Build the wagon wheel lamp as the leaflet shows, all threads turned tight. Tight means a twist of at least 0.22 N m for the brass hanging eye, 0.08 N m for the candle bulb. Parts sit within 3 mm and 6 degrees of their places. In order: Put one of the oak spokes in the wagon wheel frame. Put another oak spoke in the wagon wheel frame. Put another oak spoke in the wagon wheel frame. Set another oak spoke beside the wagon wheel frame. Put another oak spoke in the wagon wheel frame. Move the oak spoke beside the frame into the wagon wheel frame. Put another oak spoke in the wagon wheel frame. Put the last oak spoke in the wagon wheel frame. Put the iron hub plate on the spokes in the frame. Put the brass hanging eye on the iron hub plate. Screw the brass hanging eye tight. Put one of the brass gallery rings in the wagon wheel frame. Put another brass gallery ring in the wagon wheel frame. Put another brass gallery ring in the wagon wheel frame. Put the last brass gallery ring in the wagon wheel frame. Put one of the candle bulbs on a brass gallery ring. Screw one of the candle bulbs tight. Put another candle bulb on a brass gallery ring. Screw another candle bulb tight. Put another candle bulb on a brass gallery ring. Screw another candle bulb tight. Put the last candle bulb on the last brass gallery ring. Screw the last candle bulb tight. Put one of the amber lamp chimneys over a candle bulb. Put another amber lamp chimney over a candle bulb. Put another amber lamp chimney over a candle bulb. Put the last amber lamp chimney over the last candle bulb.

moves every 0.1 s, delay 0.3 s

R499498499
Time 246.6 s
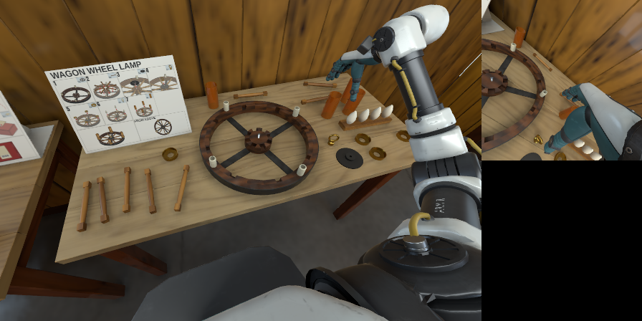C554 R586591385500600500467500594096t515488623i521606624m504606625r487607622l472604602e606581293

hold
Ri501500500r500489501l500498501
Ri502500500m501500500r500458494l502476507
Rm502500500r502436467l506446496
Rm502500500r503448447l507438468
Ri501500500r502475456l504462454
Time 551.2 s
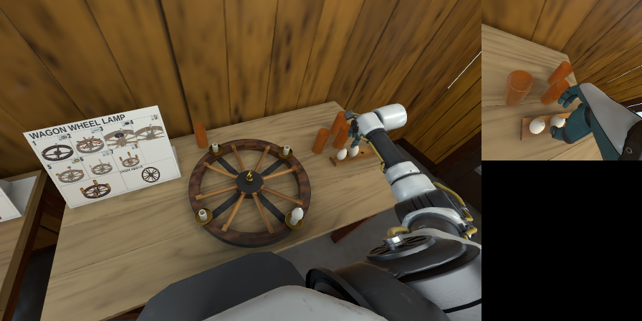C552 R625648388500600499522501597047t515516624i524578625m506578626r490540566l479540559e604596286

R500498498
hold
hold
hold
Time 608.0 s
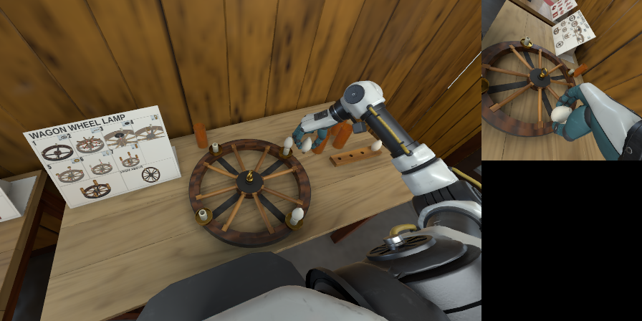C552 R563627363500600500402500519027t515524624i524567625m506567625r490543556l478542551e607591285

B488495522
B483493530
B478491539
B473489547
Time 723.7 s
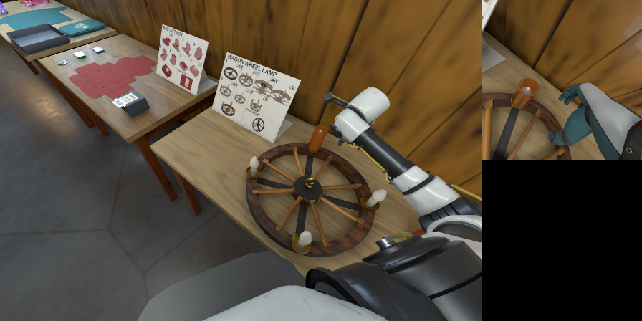C552 R600627374501600499561501579067t515506624i524587626m506588625r490540566l479539559e610594278

B454481500
B453480500
B451479501
B450479501
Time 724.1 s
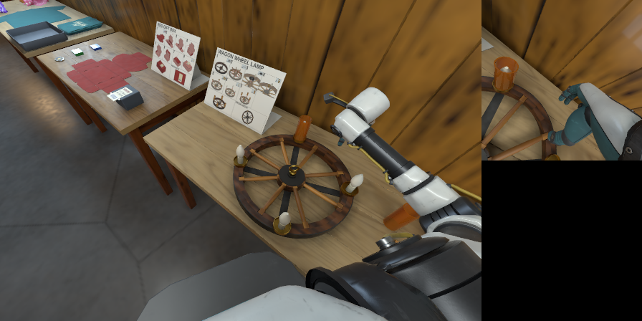C552 R600627374501600499561500579067t515506624i524587626m506588625r490540566l479539559e610594278

B449479500
B450480500
B451480500
B452480500
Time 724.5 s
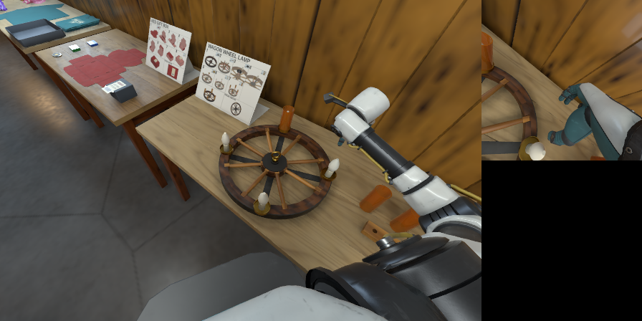C552 R600627374500600499561501579067t515506624i524587626m506588625r490540566l479539559e608594280

B453480500
B453480501
B455481501
B457483500
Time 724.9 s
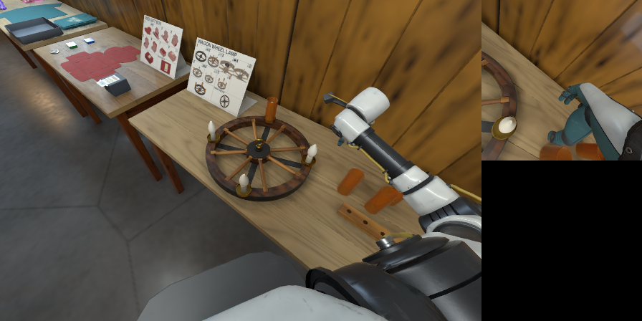C552 R600627374500600499561500579067t515506624i524587626m506588625r490540566l479539559e608594280

B461484500
B464485500
B467486500
B470488500
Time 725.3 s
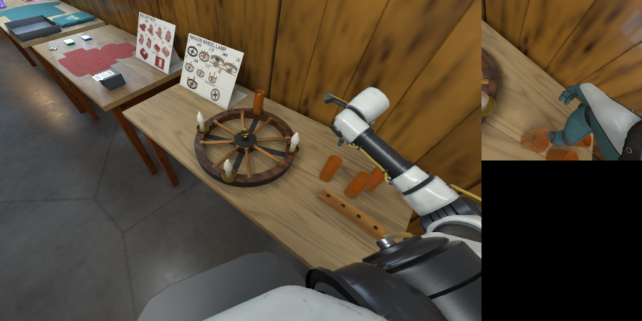C552 R600627374500600499561500579067t515506624i524587626m506588625r490540566l479539559e607594280

B474489500
B478491500
B483493500
B486494500
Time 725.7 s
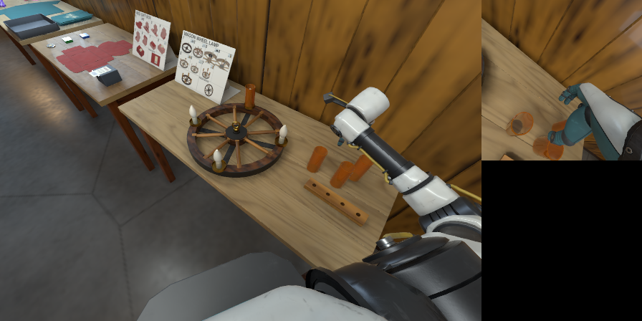C552 R600627374500600499561500579067t515506624i524587626m506588625r490540566l479539559e608594280

B490496501
hold
hold
hold
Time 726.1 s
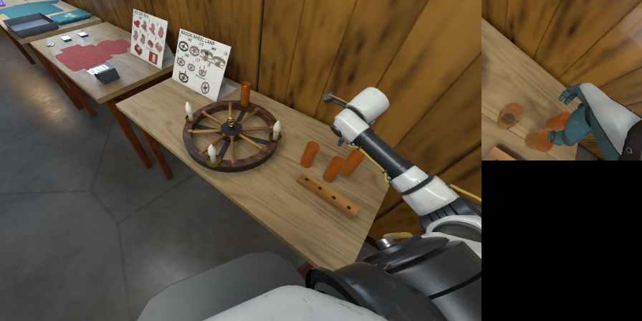C552 R600627374500600499561500579067t515506624i524587626m506588625r490540566l479539559e609594279

hold
hold
hold
hold
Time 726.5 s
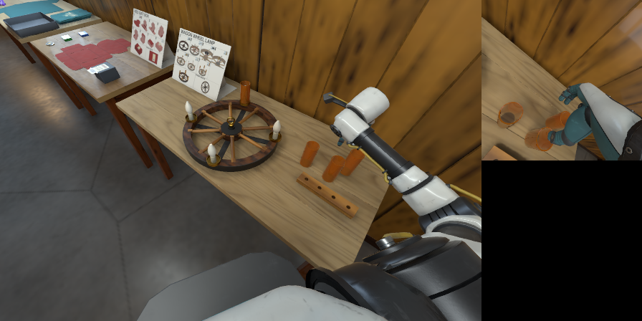C552 R600627374501600499561500579067t515506624i524587626m506588625r490540566l479539559e610594278

hold
hold
R499508493
R499518485
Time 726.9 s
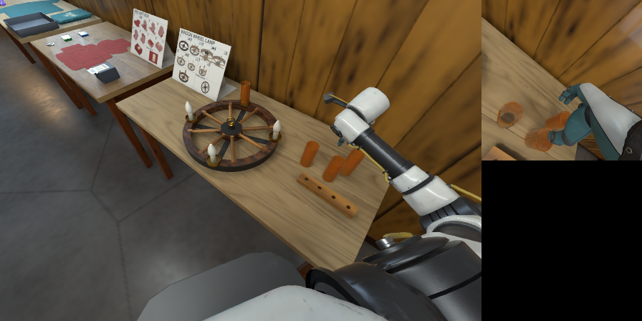C552 R600627374500600499561500579067t515506624i524587626m506588625r490540566l479539559e609594278

R499525479
R499527477501500501500
R499524479
R498519484
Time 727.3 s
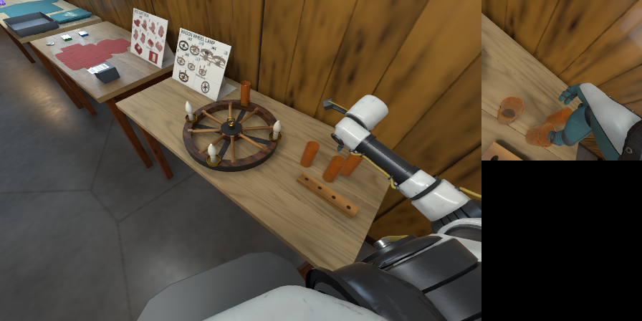C552 R600633369501600499561500579067t515506624i524587626m506588625r490540566l479539559e614590273

R498510492
hold
R499499500
hold
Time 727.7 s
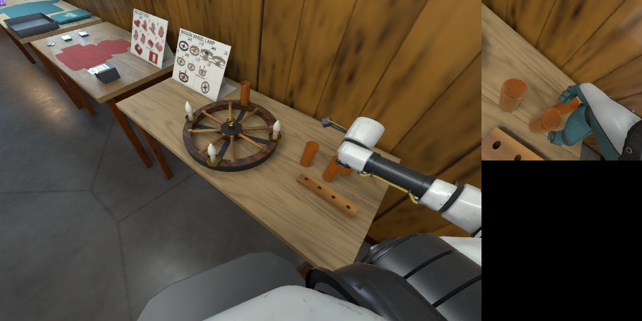C552 R600641363500600500561500579067t515506624i524587626m506588625r490540566l479539559e619582269

hold
R500511500
R499523500
R498528499
R498522500
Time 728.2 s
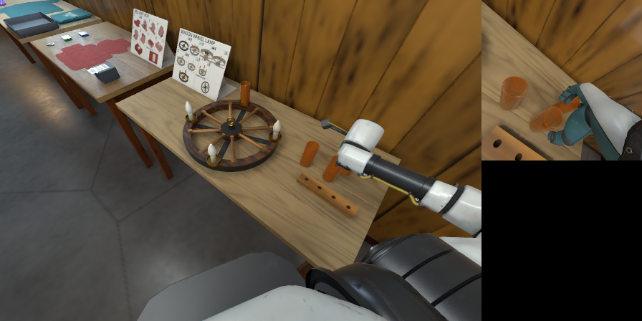C552 R600642363500600500561500579067t515506624i524587626m506588625r490540566l479539559e618585268

R498513500
hold
hold
hold
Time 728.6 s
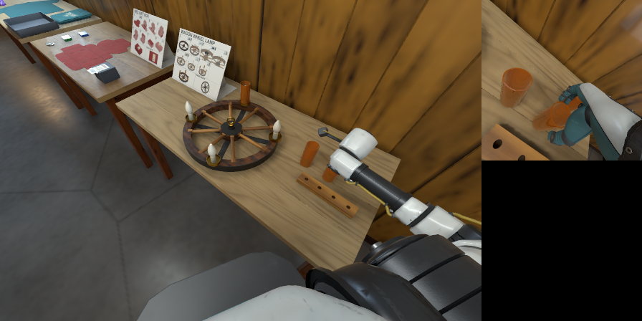C552 R600651363500600500561500579067t515506624i524587626m506588625r490540566l479539559e611600265

Rt500505500i500495500m500495500
hold
Rt500505500m500495500
Rt500505500i500495500m500495500
Ri500495500m500495500
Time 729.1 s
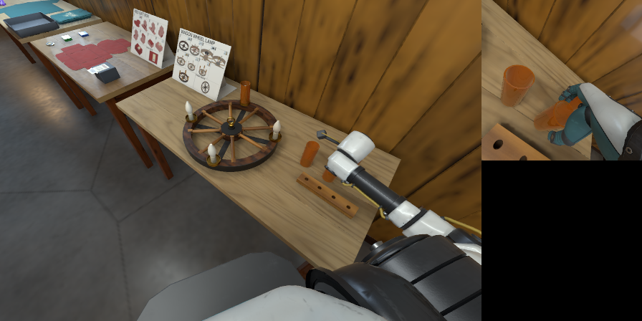C552 R600653363500600500561500579065t515506624i524587626m506587625r490540566l479539559e609602265

Rt499504500i500495500m500495500
Rt499504500i500495500m500495500
Rt500499500i500495500m500495500
Rt500501500i500499500m500499500
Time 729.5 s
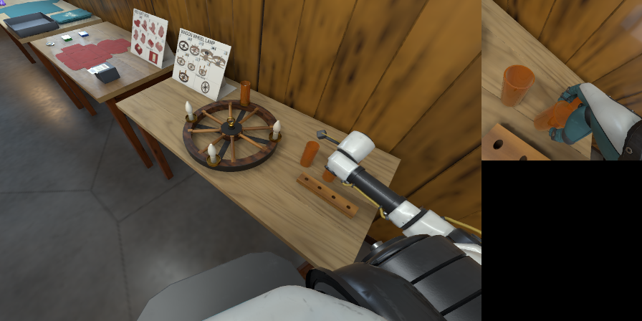C552 R600653363500600500561500579051t516513624i524579626m506579625r490540566l479539559e609602265

Rt501507499i499498499m500499499r500500499l500501499
Rt501513499i499497499m500498499r500500497l500500498
Rt501513499i499495500m500496499l501500497
R500491500t500512499i500493500m500494499r500500497l501500497
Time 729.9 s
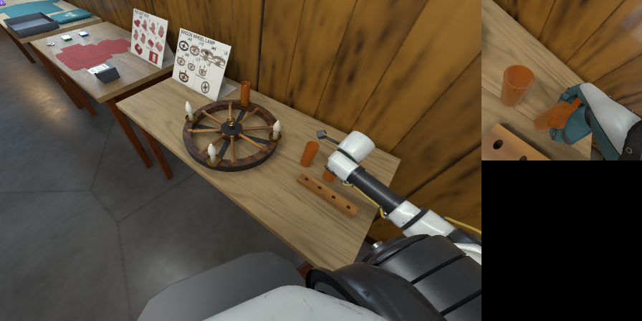C552 R600653363500600500561500579049t515512624i524576626m506576625r490540566l479539559e609602265

R500477501m500493499r500500497
R501469513500497500500i499493499r500500497l500500498
R503471531500493500500r500500497l500500498
R504476547500489500500
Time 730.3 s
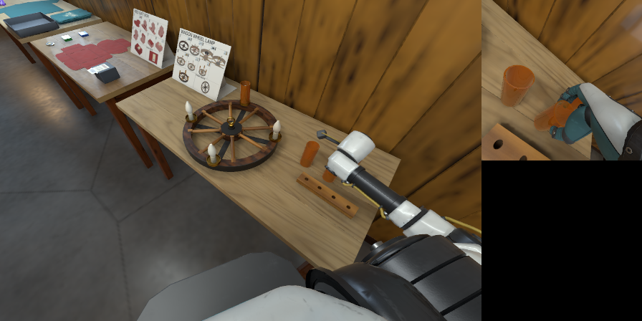C552 R600652362500600500561500579047t515515624i524577626m506577625r490540563l479539557e610601265

R504480553500486500500r500501497l500501498
R502480555500484499500
R499479554500484499500
R488476549501483500500i500494499r499501498l500501498
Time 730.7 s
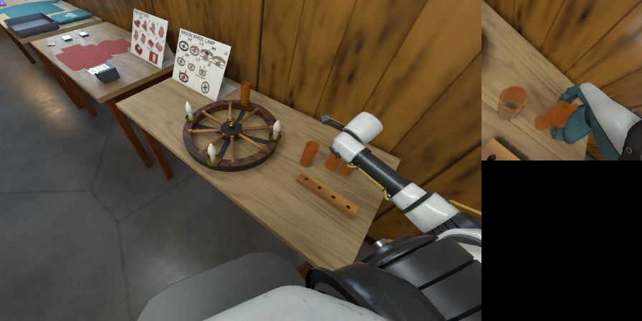C552 R601641373499600500554500584047t515515625i524576626m506577625r490540560l479539554e608599274

R475472542501482500500
R463470531501482499500
R455470519501482499500r500502499l500501499
R450472508501483500500
